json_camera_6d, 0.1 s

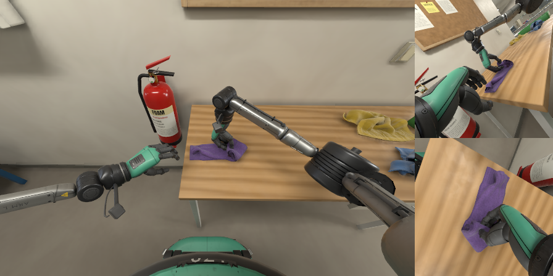R 96 37 575, 63 63 45, -73 27 63, 4, tips 15 42 122, 20 61 125, 4 61 124, -13 58 121, -27 59 109. L -130 91 493, 47 23 85, -61 79 12, 44, tips 15 -18 124, 21 -77 125, 4 -76 125, -12 -77 121, -27 -78 109. Base. Head 0 43. Camera 1316, 0 -66 -75
{"right": {"position": [0.096, 0.037, 0.575], "rotation": [-0.279, 0.728, -0.627, -0.727, 0.267, 0.633], "gripper": 0.004, "thumb": [0.015, 0.042, 0.122], "index": [0.020, 0.061, 0.125], "middle": [0.004, 0.061, 0.124], "ring": [-0.013, 0.058, 0.121], "little": [-0.027, 0.059, 0.109]}, "left": {"position": [-0.130, 0.091, 0.493], "rotation": [0.642, 0.571, -0.512, -0.605, 0.787, 0.119], "gripper": 0.044, "thumb": [0.015, -0.018, 0.124], "index": [0.021, -0.077, 0.125], "middle": [0.004, -0.076, 0.125], "ring": [-0.012, -0.077, 0.121], "little": [-0.027, -0.078, 0.109]}, "base": [0.000, 0.000, 0.000], "head": [-0.001, 0.751]}

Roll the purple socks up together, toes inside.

{"right": {"position": [0.096, 0.037, 0.576], "rotation": [-0.274, 0.728, -0.628, -0.728, 0.269, 0.631], "gripper": 0.000, "thumb": [0.016, 0.050, 0.119], "index": [0.021, 0.053, 0.122], "middle": [0.004, 0.060, 0.123], "ring": [-0.013, 0.059, 0.121], "little": [-0.027, 0.060, 0.109]}, "left": {"position": [-0.130, 0.091, 0.493], "rotation": [0.642, 0.571, -0.512, -0.605, 0.787, 0.119], "gripper": 0.044, "thumb": [0.015, -0.017, 0.125], "index": [0.021, -0.077, 0.125], "middle": [0.004, -0.076, 0.125], "ring": [-0.012, -0.077, 0.121], "little": [-0.027, -0.078, 0.109]}, "base": [0.000, 0.000, 0.000], "head": [-0.001, 0.751]}
